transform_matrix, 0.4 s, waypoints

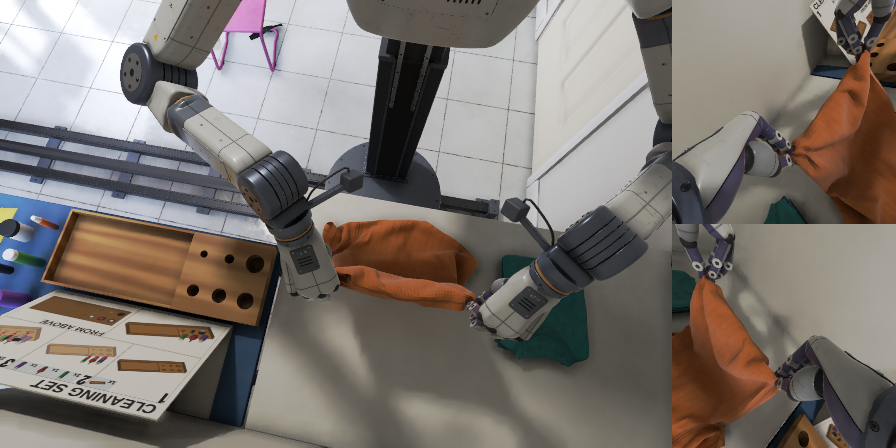R 491 -86 231, -6 11 -99, 89 46 0, 0, tips 14 41 124, 22 51 126, 3 51 126, -13 47 122, -28 49 109. L 494 165 231, -6 -11 -99, -89 46 0, 0, tips 15 -38 125, 22 -52 126, 6 -52 126, -13 -47 121, -28 -49 109. Base. Camera 600 -39 893, -29 -8 -95, -19 98 -2
right matrix: -0.455 0.888 -0.062 0.491 0.881 0.459 0.111 -0.086 0.128 -0.004 -0.992 0.231; gripper: 0.000; thumb: 0.014 0.041 0.124; index: 0.022 0.051 0.126; middle: 0.003 0.051 0.126; ring: -0.013 0.047 0.122; little: -0.028 0.049 0.109
left matrix: -0.460 -0.886 -0.059 0.494 -0.880 0.464 -0.106 0.165 0.121 0.003 -0.993 0.231; gripper: 0.000; thumb: 0.015 -0.038 0.125; index: 0.022 -0.052 0.126; middle: 0.006 -0.052 0.126; ring: -0.013 -0.047 0.121; little: -0.028 -0.049 0.109
base: 0.000 0.000 0.000

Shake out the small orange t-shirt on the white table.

right matrix: -0.390 0.920 -0.033 0.529 0.917 0.391 0.072 -0.087 0.079 -0.002 -0.997 0.193; thumb: 0.020 0.078 0.104; index: 0.019 0.028 0.115; middle: 0.005 0.041 0.120; ring: -0.013 0.048 0.122; little: -0.027 0.049 0.109
left matrix: -0.403 -0.915 -0.028 0.532 -0.912 0.404 -0.073 0.165 0.078 -0.004 -0.997 0.195; thumb: 0.020 -0.079 0.104; index: 0.018 -0.029 0.115; middle: 0.005 -0.040 0.120
